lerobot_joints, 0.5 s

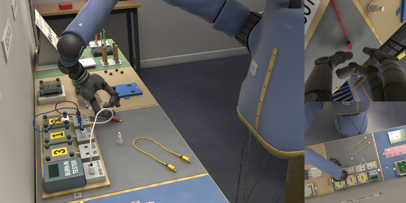R joints 121 22 -137 97 -81 53 -79, 653 -226 59, -58 -9 -81, -59 -64 49, 0, tips 0 -18 170, 15 31 178, -15 -25 119. Torso joints 567. Base. Camera 722 1133 720, -15 -89 -42, -98 18 -4
{"j1.pos": 120.8, "j2.pos": 22.3, "j3.pos": -136.6, "j4.pos": 97.0, "j5.pos": -80.5, "j6.pos": 53.2, "j7.pos": -78.6, "grip.pos": 0, "thumb_x.pos": 0.0, "thumb_y.pos": -17.6, "thumb_z.pos": 169.9, "index_x.pos": 15.2, "index_y.pos": 30.8, "index_z.pos": 178.3, "middle_x.pos": -15.2, "middle_y.pos": -25.1, "middle_z.pos": 119.2, "t1.pos": 567.0, "forward.pos": 0.0, "left.pos": 0.0, "turn_left.pos": 0.0}

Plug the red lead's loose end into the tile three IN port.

{"j1.pos": 120.9, "j2.pos": 21.1, "j3.pos": -139.4, "j4.pos": 97.1, "j5.pos": -75.9, "j6.pos": 53.8, "j7.pos": -76.2, "grip.pos": 0, "thumb_x.pos": 0.0, "thumb_y.pos": -17.7, "thumb_z.pos": 169.9, "index_x.pos": 15.2, "index_y.pos": 30.4, "index_z.pos": 178.2, "middle_x.pos": -15.2, "middle_y.pos": -25.3, "middle_z.pos": 118.7, "t1.pos": 566.7, "forward.pos": 0.0, "left.pos": 0.0, "turn_left.pos": 0.0}
